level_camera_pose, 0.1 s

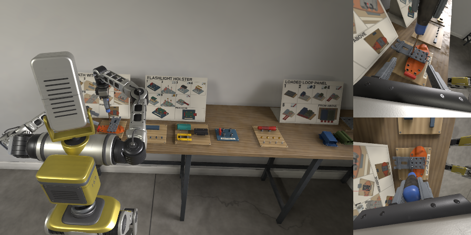R -390 733 1082, 1 100 0, 21 0 -98, 29. L -461 829 1063, 79 57 21, 25 0 -97, 80. Base. Camera 916, 2 60 80, 100 -4 0
R403683520501600500521500402029 L385707516579557521525500403080 B500500500

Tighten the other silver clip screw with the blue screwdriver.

R402684521501600500491500400020
